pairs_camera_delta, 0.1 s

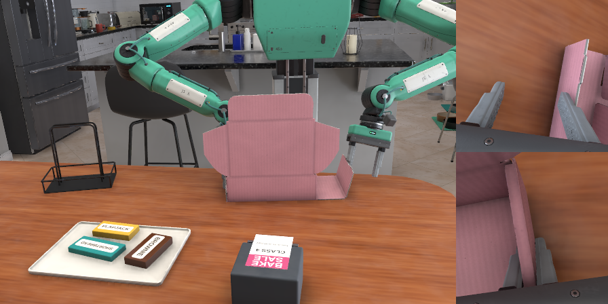R 2 95 1298, 1 99 -12, -100 2 7, 9. L 379 51 1269, -20 98 2, -98 -20 -2, 65. Base. Camera 542, -5 -94 -33

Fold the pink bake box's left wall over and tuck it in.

R: position x=+1 y=+4 z=+0 rotation rx=-1.6 ry=+0.3 rz=+0.1 grip=-2 | L: position x=-34 y=-15 z=-2 rotation rx=-5.0 ry=-3.6 rz=+6.8 grip=+1 | base forward=+0 left=+0 turn_left=+0.0
